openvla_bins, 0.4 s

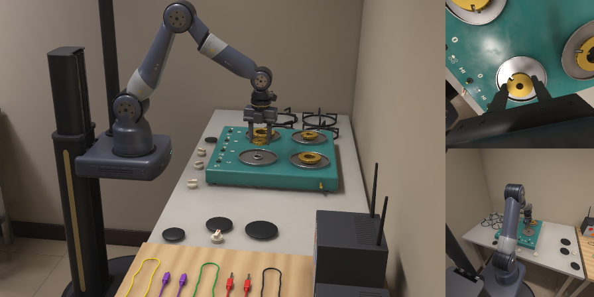R 130 -29 1849, 0 92 38, 96 11 -26, 50. Base. Camera 1650, 0 -92 -38

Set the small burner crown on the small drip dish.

123 145 121 128 128 128 87 128 128 128
